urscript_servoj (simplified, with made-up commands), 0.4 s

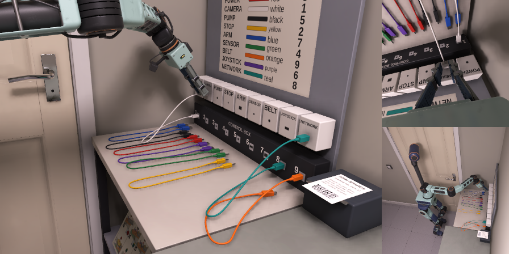R joints 14 83 82 73 -114 65 65, 770 231 158, 61 2 -79, -3 100 0, 22. Torso joints 394. Base. Camera 249 -744 405, 42 84 -33, 90 -44 1
servoj([0.2384, 1.4419, 1.4227, 1.2680, -1.9959, 1.1410, 1.1411])
rq_move(214)
set_torso([0.394])
set_base([0.000, 0.000, 0.0000])

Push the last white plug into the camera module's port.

servoj([0.2346, 1.4410, 1.4231, 1.2630, -1.9938, 1.1418, 1.1392])
rq_move(255)
